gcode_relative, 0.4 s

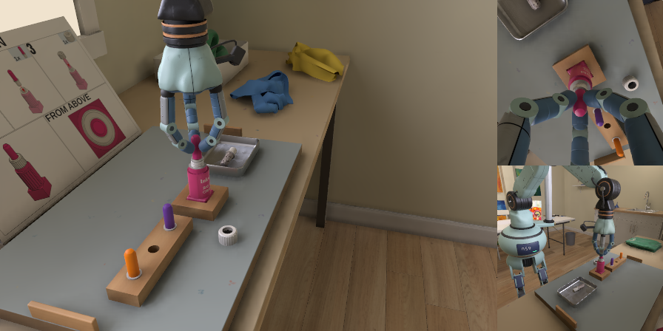R 554 216 140, 0 0 -100, -71 71 0, 9, tips 0 -12 146, 11 6 146, -10 6 146. Base. Camera 185 643 417, 47 -73 -50, -85 -53 -2

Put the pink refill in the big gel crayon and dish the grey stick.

G91 G1 X0.0 Y0.0 Z6.9 A0.0 B0.0 C0.0 S26.2
M100 (thumb) 0.0 -18.3 2.6
M100 (index) 19.4 9.9 3.8
M100 (middle) -17.4 11.1 3.8
